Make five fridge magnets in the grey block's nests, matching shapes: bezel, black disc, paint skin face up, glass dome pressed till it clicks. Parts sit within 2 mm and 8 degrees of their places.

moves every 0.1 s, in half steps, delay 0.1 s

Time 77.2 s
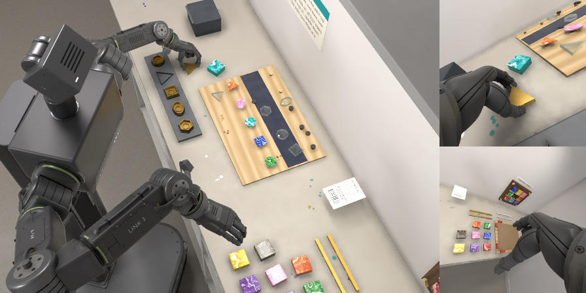C559 R501771364500600500597500476080t513490603i518589604m503590605r489590602l476588586e423723317 L470879575512595471407500462040t513489604i520435605m505438605r492467555l482467550e395814531

L501468503502502501500m500506499l501500498
L504458506507502503500t500488498i499507499m500507498r500500498l501500498
L505460508517504506500t500489499r500500498
L506470507527504513500r500500498l500500498
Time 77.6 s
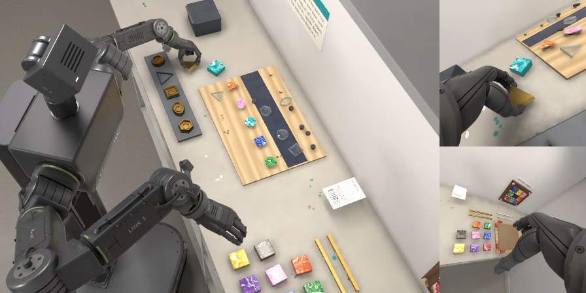C559 R501771364500600500597500476080t513490603i518589604m503590605r489590602l476588586e423723317 L471876576511595472407500463036t513486604i520436605m505439605r492467553l483467548e394812532

L507484503537506516500m501505499r500500498l500500498e487488501
L507492503542506518500e491498496
L509494504546508520500t501488498r499500498l500499498e495502496
L509496505545508522500
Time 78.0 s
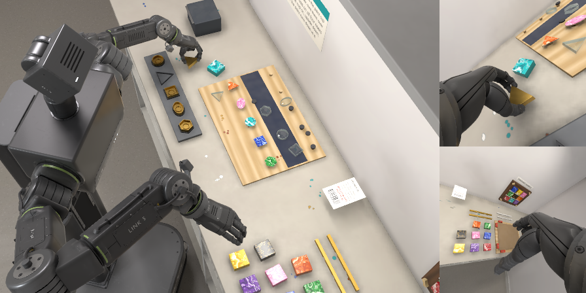C559 R501771364500600500597500476080t513490603i518589604m503590605r489590602l476588586e423723317 L472872577502599489406498465036t513486604i521437605m505440605r492467550l483467545e392809533

L510496508545508522500
L509496510545506522500r500499499l500499499
L512498509545508522500
L510498508545508522500
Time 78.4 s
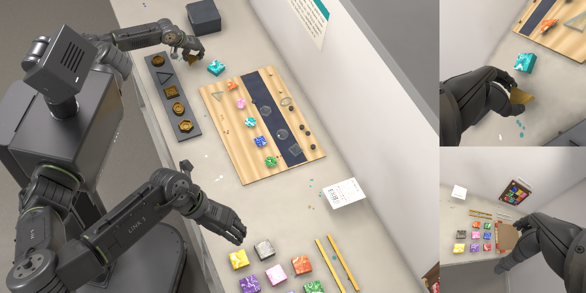C559 R501771364500600500597500476080t513490603i518589604m503590605r489590602l476588586e423723317 L473872580490599514405495469036t513486604i521437605m505440605r492467549l482466544e392810533

L510498508545508522500
L509498510547506522500r500499499l500499499
L509500510547508522500
L509500510547508522500
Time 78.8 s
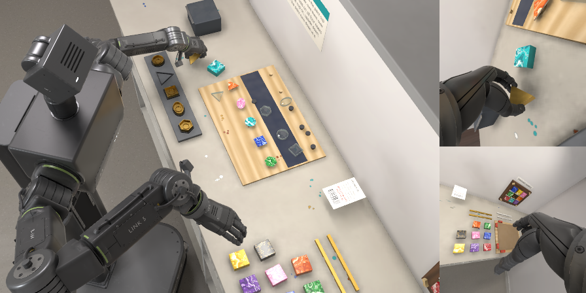C559 R501771364500600500597500476080t513490603i518589604m503590605r489590602l476588586e423723317 L474872582480590538405491471036t513486604i521437605m505440605r492466548l482465543e394813531

L509500510545508522500
L509500510545508522500r500499500
L509502510545508522500
L509502510545508522500
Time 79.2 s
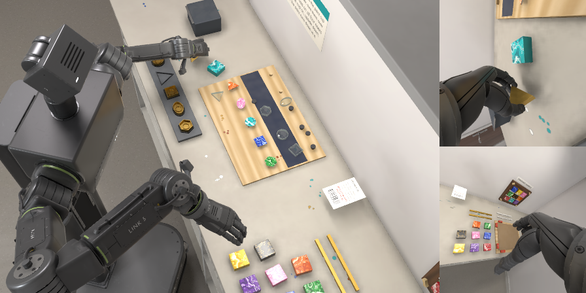C559 R501771364500600500597500476080t513490603i518589604m503590605r489590602l476588586e423723317 L476872584472575560405486472036t513486604i521437605m505440605r492465547l482465542e398817529

L507502509545506522500
L506504507543506521500
L505504504540506518500
L503504503533506515500
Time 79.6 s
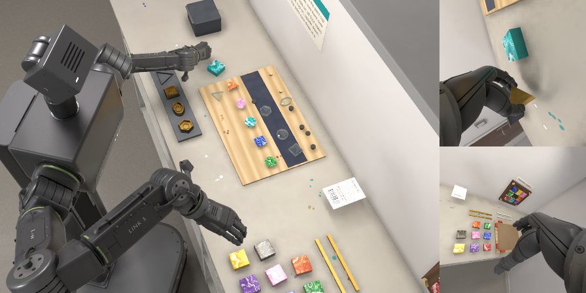C559 R501771364500600500597500476080t513490603i518589604m503590605r489590602l476588586e423723317 L477872587467554577406482472036t513486604i521437605m505440605r492464547l482465542e402822526

L503508503522504510500
L502520505512502507500
L502526505
L500526504
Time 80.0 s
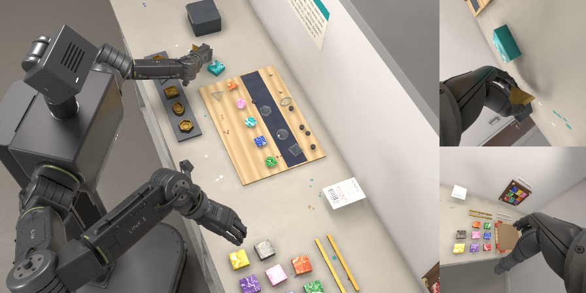C559 R501771364500600500597500476080t513490603i518589604m503590605r489590602l476588586e423723317 L478873588465539585406479471036t513486604i521437605m505440605r492464547l482465542e404824524

L499518502
hold
L496504499
hold
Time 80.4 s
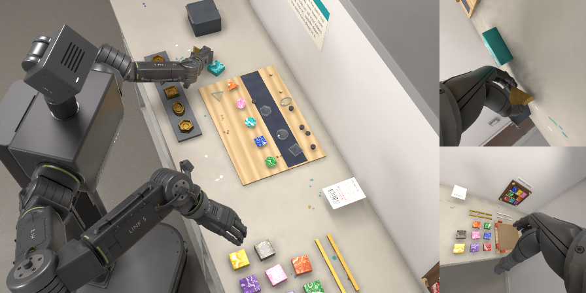C559 R501771364500600500597500476080t513490603i518589604m503590605r489590602l476588586e423723317 L479876588465538586407479471035t512486604i521437605m505440605r492464547l482465542e406826523

Lm500506498
hold
hold
L498494506
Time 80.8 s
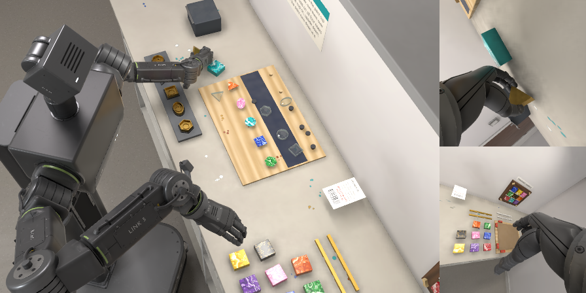C559 R501771363500600500597500476080t513490603i518589604m503590605r489590602l476588586e423723317 L478877588465538585407479471035t511486604i521437605m505440605r492464547l482465542e406826523

L499488515
L497488531t504488498
L497492546
L495496547504502501500
